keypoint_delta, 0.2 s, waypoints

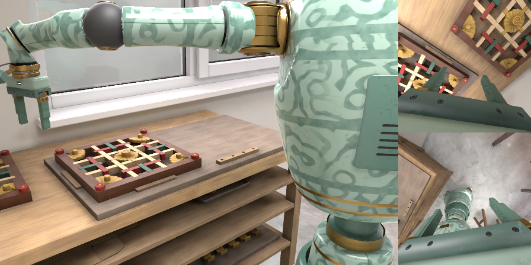R 540 134 1032, 0 100 0, 100 0 -2, 110. L -436 267 862, -1 100 0, -88 0 48, 80. Base. Camera 438, 0 33 94, 100 1 0

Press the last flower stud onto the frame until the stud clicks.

done
